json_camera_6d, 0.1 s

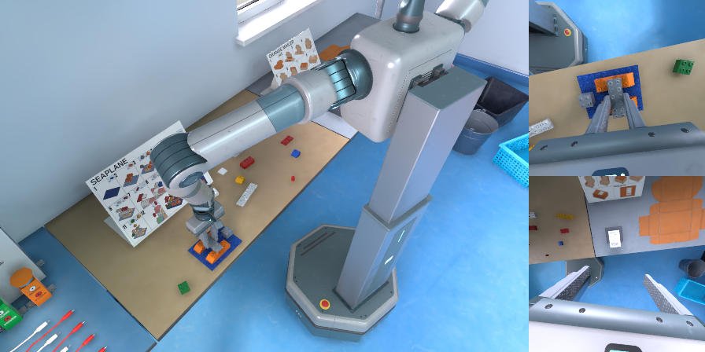R 508 -672 1448, 0 67 74, 81 -44 40, 128. L -195 235 1295, 0 67 74, -67 55 -50, 31. Base. Camera 1168, 0 -67 -74
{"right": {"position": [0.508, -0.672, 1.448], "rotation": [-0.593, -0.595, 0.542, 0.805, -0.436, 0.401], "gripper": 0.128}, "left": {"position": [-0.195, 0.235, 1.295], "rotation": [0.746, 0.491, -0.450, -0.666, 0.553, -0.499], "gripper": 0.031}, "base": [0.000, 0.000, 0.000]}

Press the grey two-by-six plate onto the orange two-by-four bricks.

{"right": {"position": [0.508, -0.672, 1.449], "rotation": [-0.593, -0.596, 0.542, 0.805, -0.437, 0.401], "gripper": 0.128}, "left": {"position": [-0.194, 0.239, 1.295], "rotation": [0.770, 0.468, -0.434, -0.638, 0.565, -0.523], "gripper": 0.020}, "base": [0.000, 0.000, 0.000]}
